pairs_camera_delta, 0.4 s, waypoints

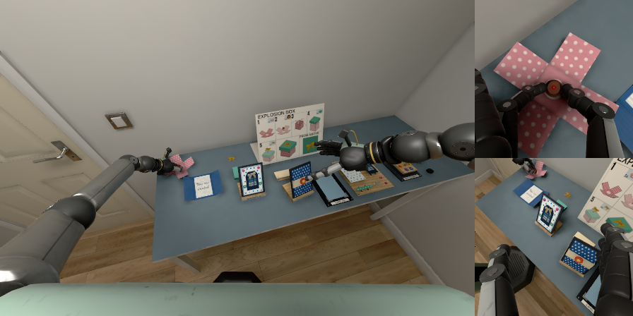R 273 13 575, -61 17 78, 51 -67 54, 126, tips 0 -75 145, 23 74 147, 0 74 147, -23 74 147. L -347 48 966, 28 9 96, 87 40 -29, 20, tips 0 20 145, 23 -100 131, 0 -18 146, -23 -102 130. Base. Head 0 50. Camera 798, 0 -64 -77

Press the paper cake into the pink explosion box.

R: position x=+0 y=+0 z=+0 rotation rx=+0.4 ry=+0.0 rz=-0.4 index index_x=+0 index_y=+0 index_z=+0 ring ring_x=+0 ring_y=+0 ring_z=+0 | L: position x=+1 y=+6 z=+6 rotation rx=+0.1 ry=-0.2 rz=+0.0 grip=-15 thumb thumb_x=+0 thumb_y=-7 thumb_z=-2 index index_x=+0 index_y=+2 index_z=+2 middle middle_x=+0 middle_y=+9 middle_z=-2 ring ring_x=+0 ring_y=+8 ring_z=+6 | base forward=+0 left=+0 turn_left=+0.0 | head pan=+0.7 tilt=+0.0
